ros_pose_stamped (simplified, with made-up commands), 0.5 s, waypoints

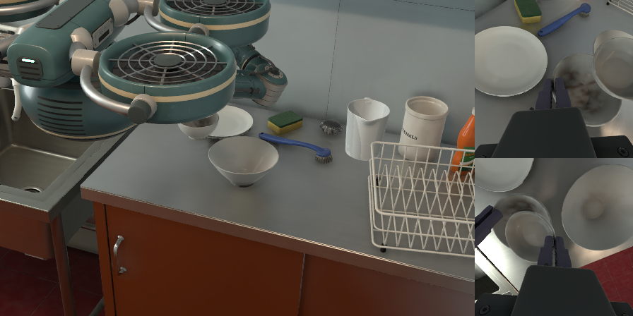R 310 -197 191, 2 2 -100, -64 -77 -2, 3. L 401 -117 129, 18 -71 -68, -83 -48 28, 5. Camera -1194 -598 1031, 82 18 -54, 23 -97 3
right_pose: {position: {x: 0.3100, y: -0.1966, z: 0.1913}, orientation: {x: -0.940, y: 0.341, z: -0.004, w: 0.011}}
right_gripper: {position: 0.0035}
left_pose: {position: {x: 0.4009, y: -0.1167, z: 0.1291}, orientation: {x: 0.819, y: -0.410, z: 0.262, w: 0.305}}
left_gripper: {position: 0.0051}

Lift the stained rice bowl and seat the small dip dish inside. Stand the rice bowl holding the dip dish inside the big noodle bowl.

right_pose: {position: {x: 0.3181, y: -0.1851, z: 0.1657}, orientation: {x: -0.940, y: 0.342, z: 0.010, w: -0.020}}
right_gripper: {position: 0.0000}
left_pose: {position: {x: 0.4008, y: -0.1168, z: 0.1298}, orientation: {x: 0.819, y: -0.409, z: 0.261, w: 0.307}}
left_gripper: {position: 0.0000}
